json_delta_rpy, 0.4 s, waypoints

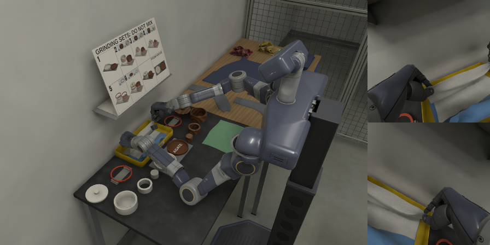R 719 -118 103, 32 16 -93, 94 0 33, 0, tips 15 31 124, 18 46 124, 7 44 67, -10 42 60, -21 41 54. L 712 100 98, 30 -37 -88, -95 0 -33, 0, tips 15 -41 124, 16 -53 126, 6 -45 63, -10 -43 56, -22 -42 51. Base. Camera -92 982 1170, 38 -68 -63, -87 -49 1

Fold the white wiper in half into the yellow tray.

{"right": {"position": {"x": 17.2, "y": -0.7, "z": 14.5}, "rotation": {"roll": 0.0, "pitch": -5.5, "yaw": 0.0}, "thumb": {"thumb_x": 1.1, "thumb_y": 4.4, "thumb_z": -0.9}, "index": {"index_x": 0.5, "index_y": -3.5, "index_z": -1.2}, "middle": {"middle_x": 0.0, "middle_y": 0.2, "middle_z": 0.0}, "ring": {"ring_x": -0.1, "ring_y": 0.0, "ring_z": 0.2}, "little": {"little_x": 0.3, "little_y": 0.0, "little_z": -0.6}}, "left": {"position": {"x": 15.8, "y": 0.3, "z": 9.9}, "rotation": {"roll": -0.2, "pitch": -5.5, "yaw": 0.0}, "thumb": {"thumb_x": 1.2, "thumb_y": -11.9, "thumb_z": -4.1}, "index": {"index_x": 2.3, "index_y": 13.2, "index_z": -4.8}, "middle": {"middle_x": 0.0, "middle_y": 0.5, "middle_z": 0.4}, "ring": {"ring_x": -0.1, "ring_y": 0.4, "ring_z": 0.2}, "little": {"little_x": 0.7, "little_y": 0.8, "little_z": 0.6}}}
